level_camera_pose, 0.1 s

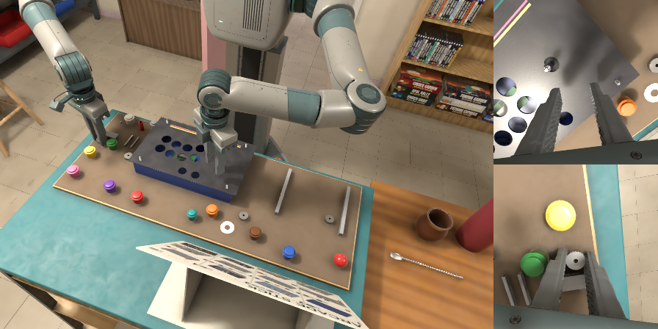R -403 795 731, 0 100 0, -80 0 59, 24. L -31 716 585, 1 100 1, 59 0 -80, 38. Base. Camera 825, 6 77 63, 100 -8 0
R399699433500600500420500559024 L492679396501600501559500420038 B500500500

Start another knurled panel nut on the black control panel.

R399698433500600500420500559016 L501678386500600501594500465038
